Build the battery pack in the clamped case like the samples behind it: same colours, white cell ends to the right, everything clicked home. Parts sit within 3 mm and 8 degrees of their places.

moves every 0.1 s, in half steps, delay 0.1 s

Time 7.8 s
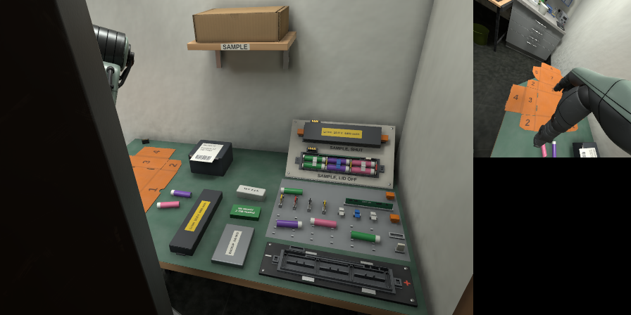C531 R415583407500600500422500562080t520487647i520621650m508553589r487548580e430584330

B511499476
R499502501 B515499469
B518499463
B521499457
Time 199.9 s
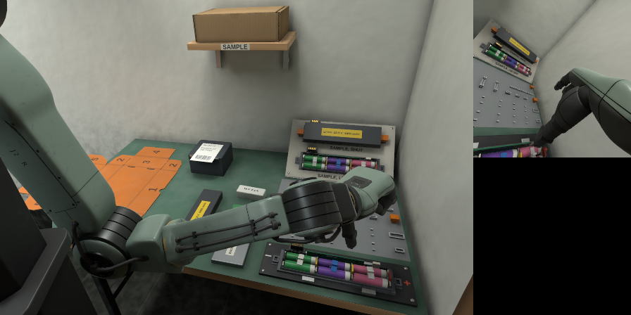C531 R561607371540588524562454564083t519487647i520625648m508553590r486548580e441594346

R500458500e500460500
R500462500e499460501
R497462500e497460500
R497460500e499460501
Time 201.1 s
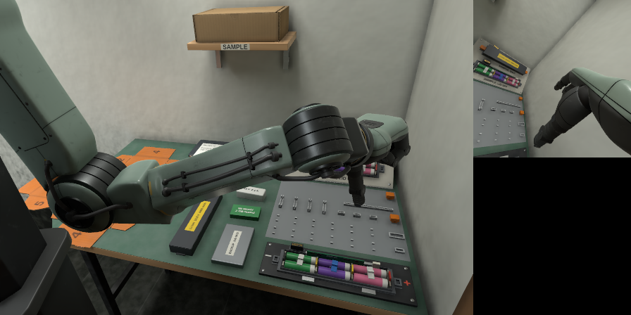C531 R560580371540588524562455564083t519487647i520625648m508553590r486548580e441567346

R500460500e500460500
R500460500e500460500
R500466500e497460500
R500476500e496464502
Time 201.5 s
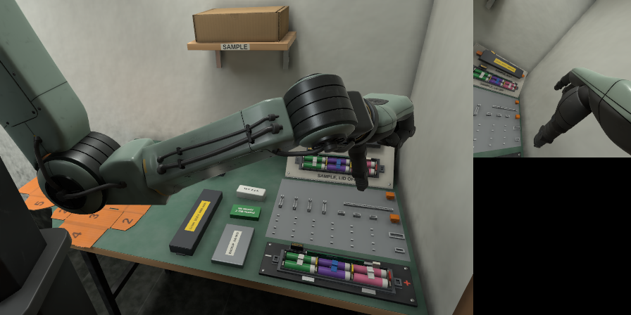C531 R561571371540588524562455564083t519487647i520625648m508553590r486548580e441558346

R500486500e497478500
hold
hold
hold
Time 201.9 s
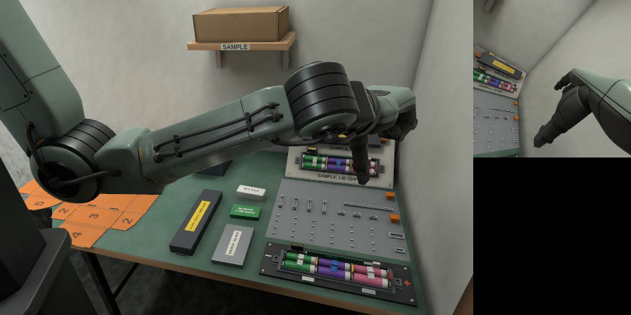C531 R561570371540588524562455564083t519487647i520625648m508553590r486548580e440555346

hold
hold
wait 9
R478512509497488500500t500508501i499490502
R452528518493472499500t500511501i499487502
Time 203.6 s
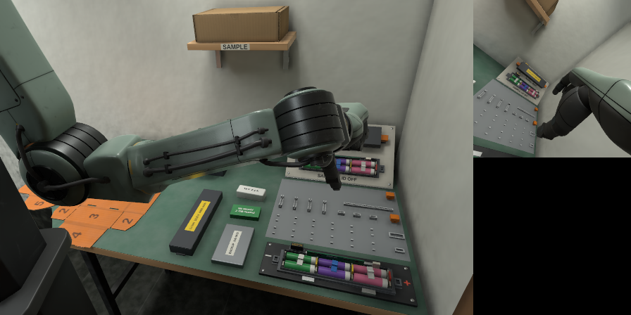C531 R540582379532590530528461588056t519504649i519606650m508553590r486548580e435557347

R402562542487438499500t500505500i500497500
R400562540486438497500i500495500m500500499r500500499
R400560540486436497500t500501500i500499500m500499500
R403560540486438497500t500501500i500498500m500499500
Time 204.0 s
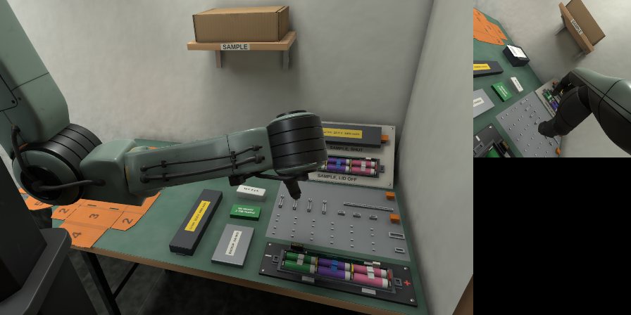C531 R518596388520593532482471594049t519509649i519602650m508553589r486548579e431557349

R402560542486438497500i500501500m500500501
R402560542484438499500
R402560542484438499500i500501500r500500501
R402560542487438499500
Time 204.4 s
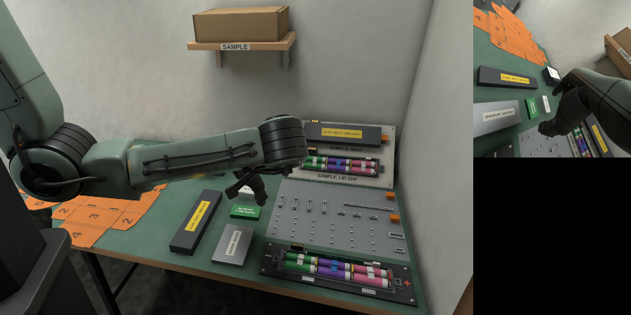C531 R496610397509596528440483578049t519509649i519603650m508552590r486548579e428558352

R401560543487438499500
R403560543486440497500
R409562540486442497500
R419560536489450497500
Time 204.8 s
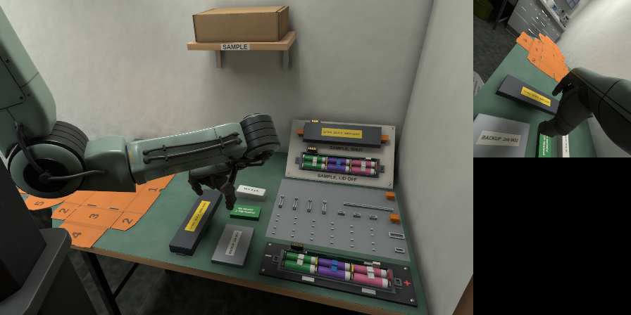C531 R474623406500598519411491545049t519509649i519603650m508552590r486548580e424558355

R448552522494468500500
R478540509499486501500
R496520502
hold
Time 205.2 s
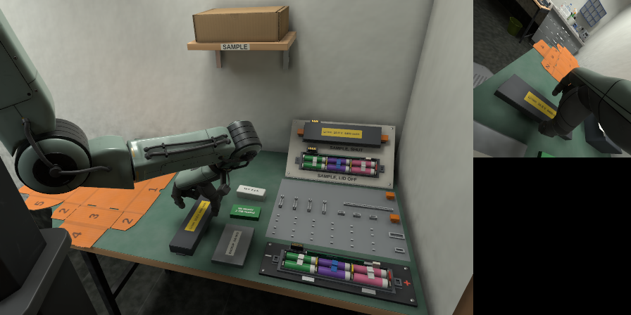C531 R467632409498599515405493530049t519509649i519603650m508552590r486548580e425558357

R500500500
hold
hold
R500506497
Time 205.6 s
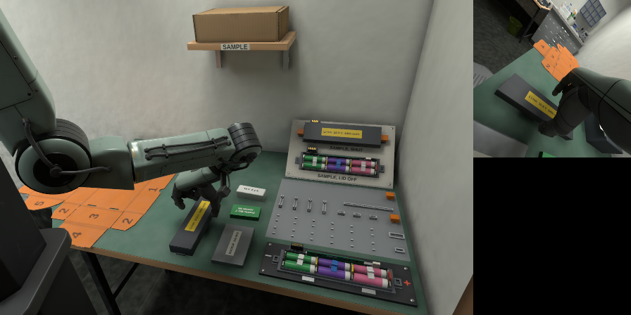C531 R467632409498599516405493531049t519509649i519603650m508552590r486548580e425558357

R501514496
R501518499
R500518500
R500518500
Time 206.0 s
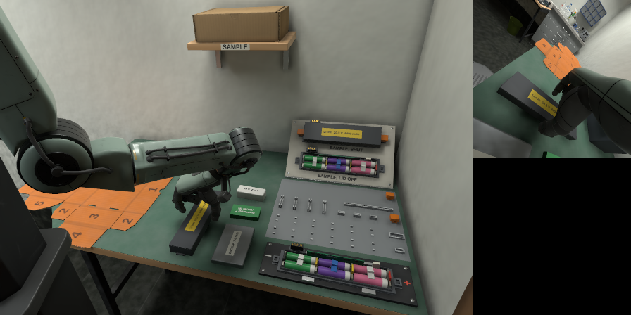C531 R467636408497599516405493531049t519509649i519603650m508552590r486548580e425558357

R500516500
R500510500
hold
hold
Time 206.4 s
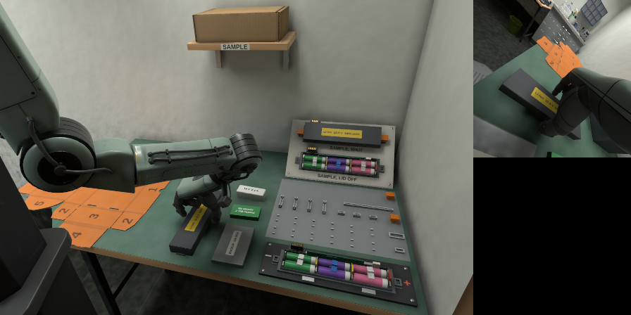C531 R467639408497599516405493531049t519509649i519603650m508552590r486548580e426558357

hold
Rt500504500i500497500
Rt500505500i500495500
Rt500505500i500495500
Rt500505500i500495500
Rt500504500i500495500
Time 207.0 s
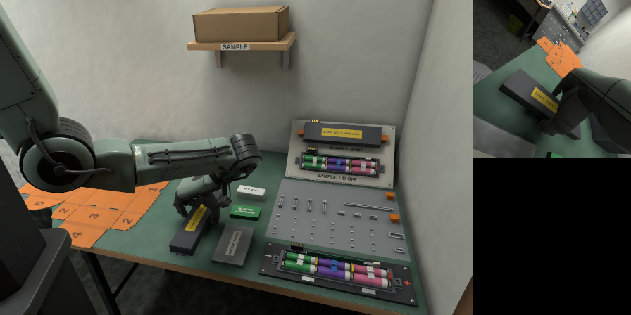C531 R467639408498599516405493531042t519514649i519598650m508552590r486548580e426558357

Rt500504500i500495500
Rt500504500i500495500
Rt500504500i500495500
Rt500501500i500498500m500500499
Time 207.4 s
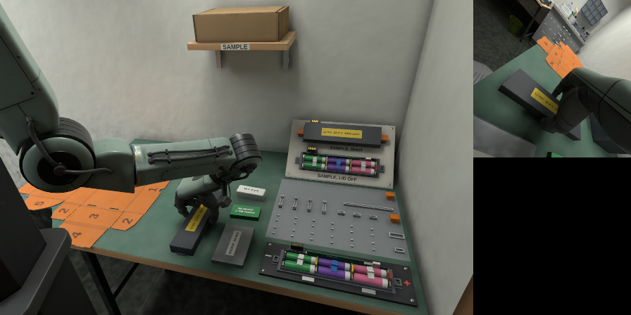C531 R467638408498599516405493531036t519518649i519593650m508552590r486548580e426558357

Rt501505499i501495499m500500498r500501498
Rt501509499i501491499m500499496r500500496
Rt501510499i501490499
R500494500t500511499i501489499m500500496r500500496
R500484500m500500496r500500497
R500472500m500500496r500500497
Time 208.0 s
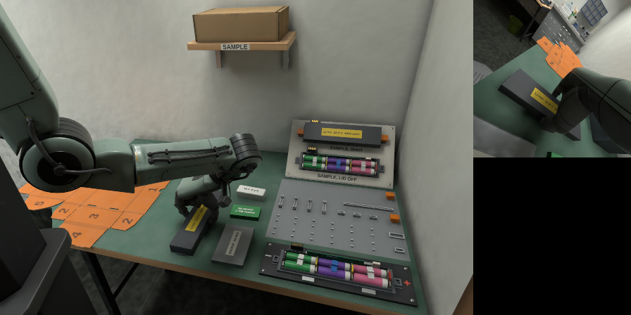C531 R467637408498599516405493531034t520518649i520592650m508552585r486548575e425558357

R500458500m500500496r500501497
R511450494499506499500
R531450482500518500500m500500496r500501497
R554462466500534500500
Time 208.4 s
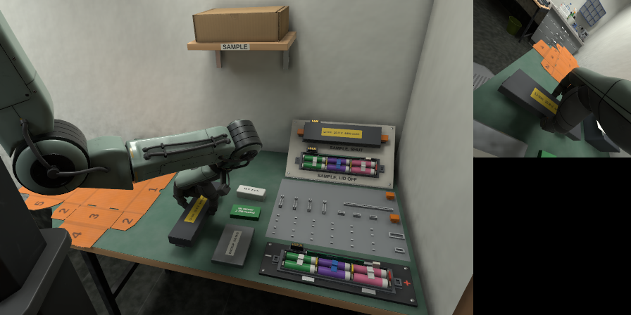C531 R469628407499599516406494534034t519518649i520592650m508552580r486549572e424558356

R581484450500548500500m500501497r500501497
R595498444500554500500
R598500441499556501500
R598500441500558500500m500501499r500501498
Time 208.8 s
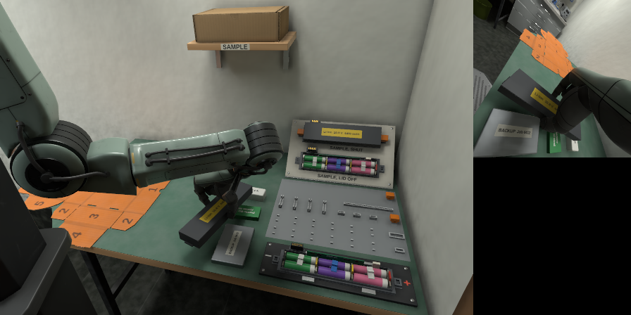C531 R487624396504599516425492566035t519518649i520592650m508553577r486550569e429558353

R598502441499558499500
R599500443499558499500
R599500443499558499500
R599500443499558499500
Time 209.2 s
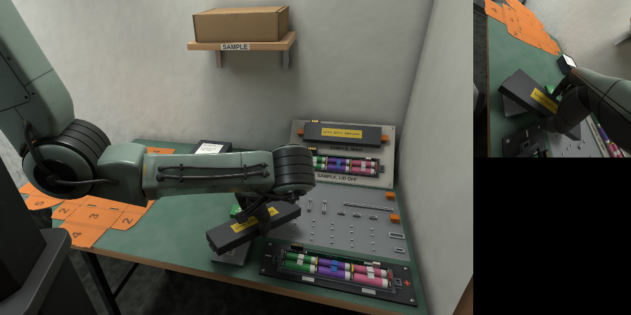C531 R509624383509599513461492592035t519518649i520592650m508554576r486551567e437556350

R599500443499558499500
R598500444497558497500
R599500443497558497500
R587504450500552497500
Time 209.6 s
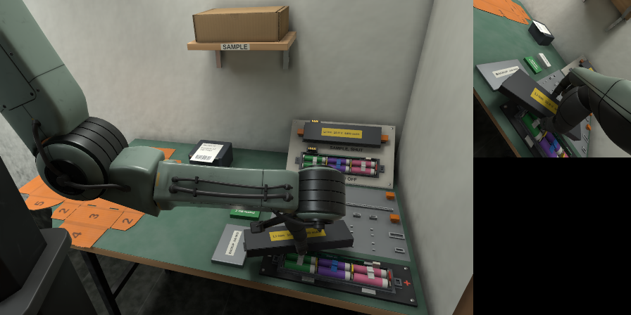C531 R531624370513599507505492600035t519518649i520592650m508554576r486551567e445554346

R567514462500540497500
R542518476497526497500
R517516491
R503510500
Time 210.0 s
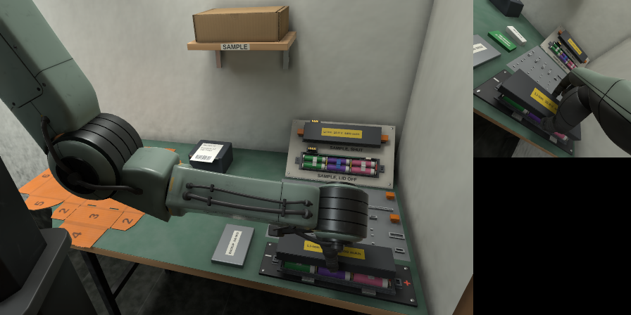C531 R544627362515599503531492595035t519518649i520592650m508554576r486551567e449552344

hold
hold
hold
R503510500
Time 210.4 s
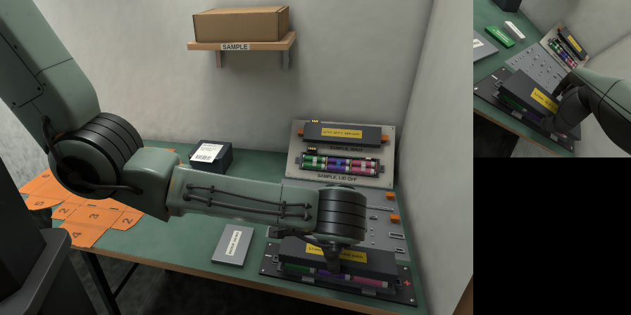C531 R544628362516599502531493595035t519518649i520592650m508554576r486551567e448552344

R501518499
R500520500
R500520500
R500518500
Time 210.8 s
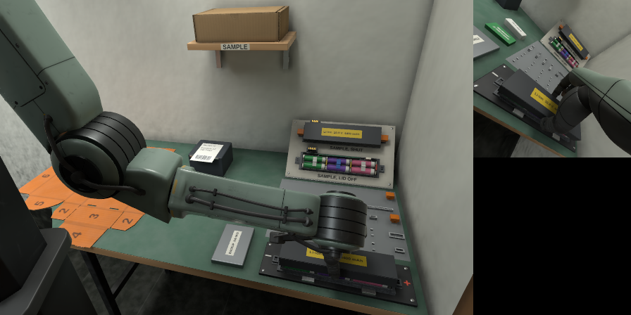C531 R545632362516599502531493595035t519518649i520592650m508554576r486551567e450552344

R500512500
R500506500
hold
hold
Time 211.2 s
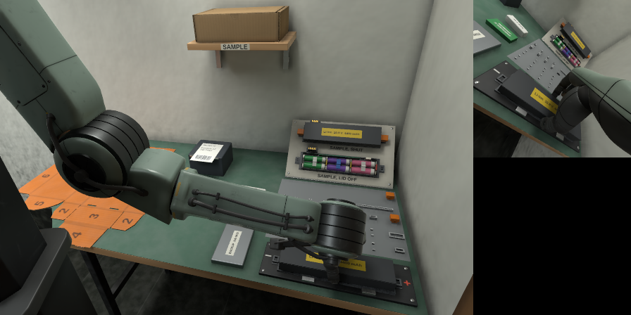C531 R545634362516599502531493595035t519518649i520592650m508554576r486551567e451551344

Rt501508499i501493499
Rt500503500i500498500
Rt500499500i500501500
hold
Rt500499500i500501500
Rt500499500
Rt500497500i500503500
Rt500494500i500506500m500499504r500499504
Rt500496500m500499508r500499506
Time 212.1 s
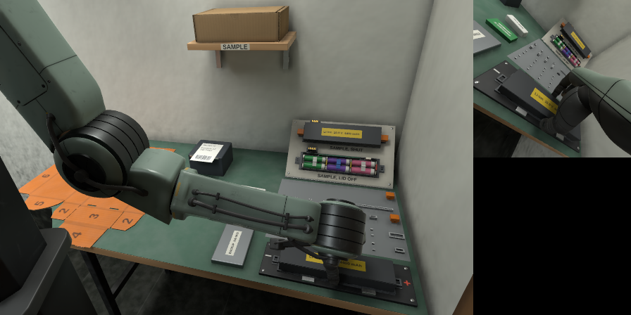C531 R545634362516599502531493595042t519514649i519596650m508553577r486551568e451551344

Rt500498500m500498509r500499506
Rm500500507r500499507
R500492500t500501500m500500505r500499506
R500482500m500501504r500499505
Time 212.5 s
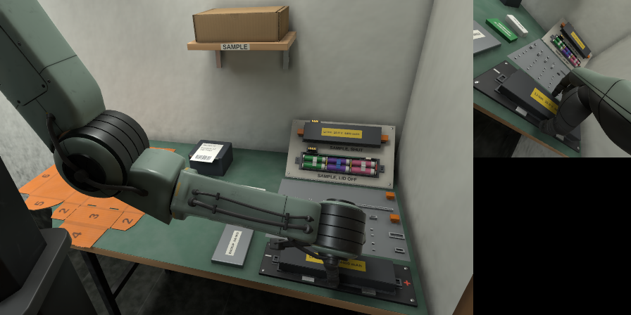C531 R545634362516599502531493595045t520512649i519599650m508552587r486549577e451551344

R497476500
R497476500
R500486500499502501500r500500501
R500496500
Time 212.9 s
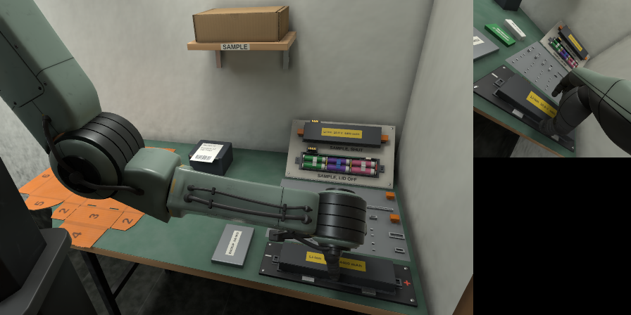C531 R544629362516599502531493595044t520513649i519599650m508553589r486549579e449552344

hold
hold
R510478507t500502500i500498500
R523454516500500497500t500506500i500495500
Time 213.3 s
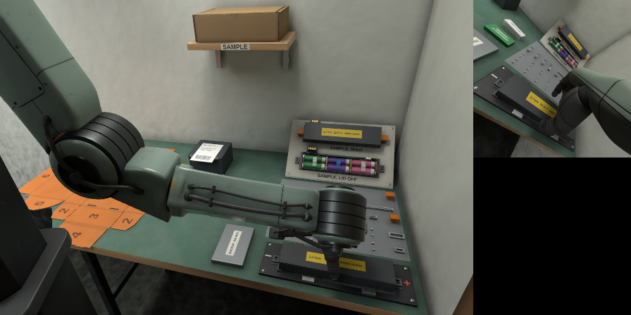C531 R545627363515599502531493595044t520513649i519599650m508553589r486549580e449552345

R546440536498500493500t500509500i500492500
R568436554497500492500t500511500i500490500
R581432560496500490500t500511500i500489500
R582432562496502490500t500510500i501489500
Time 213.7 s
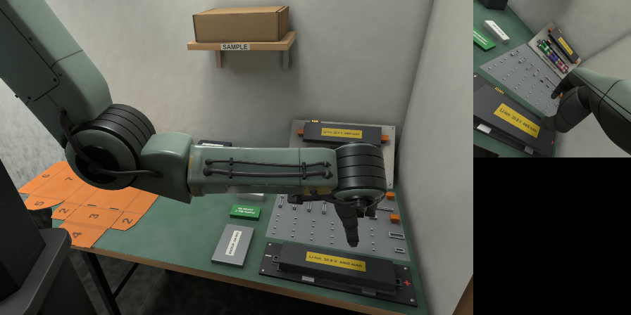C531 R559613373521598499531494595027t520524649i520588650m508553589r486549580e457549348

R578432561496502490500t500508500i500495500
R578430561497500489500t500503500i500495500
R576430559497500489500t500499500i500499500
R576432559497502489500t500502499i500494499m500500499r500500499
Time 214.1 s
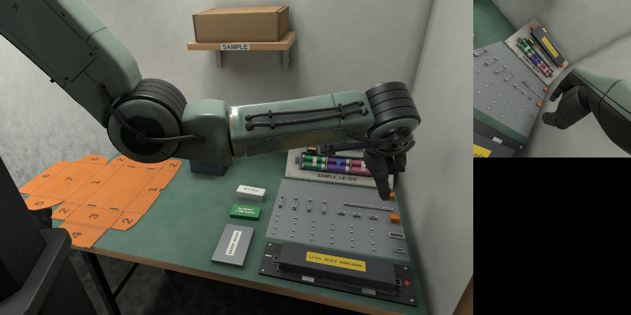C531 R577598387529596496532495595017t519531649i520582650m508553589r486549580e470541354

R576434559497502489500t500501500i500498500m500499500r500499500
R570440554498500490500t500502500i500498500
R550454537498500493500t500505499i500495499m500500499r500500499
R529472522498500496500t500501500i500499500m500500501r501500500
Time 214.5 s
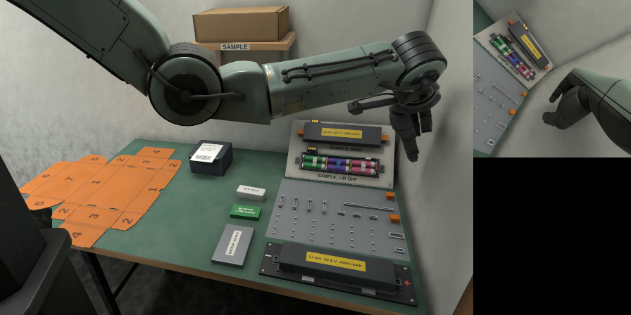C531 R593585398534594493532495595013t520533648i520578650m508552589r486548579e482531360

R512488511i500501500
R503494503500500497500m500500501r500500501
hold
hold
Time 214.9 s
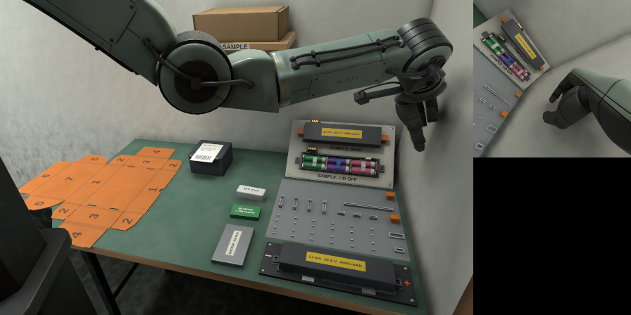C531 R594583400536593493532495595013t519533649i521579650m508552590r487548580e483530361

hold
R500506500e500506500
R500516500e500516500
R500526500e500528500
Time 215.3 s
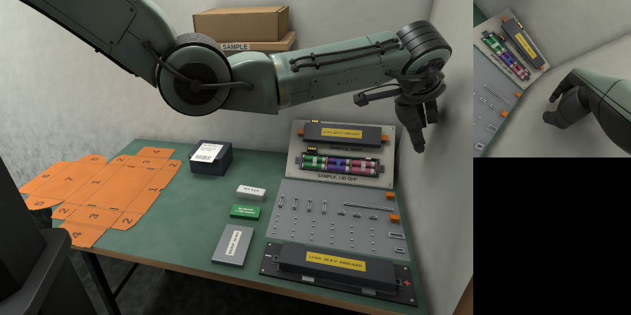C531 R594585399536593493532495595013t519533649i521579650m508552590r487548580e483531361

R500534500e500538500
R500544500e500542500
R500552500e500542500
R499548501e500542500
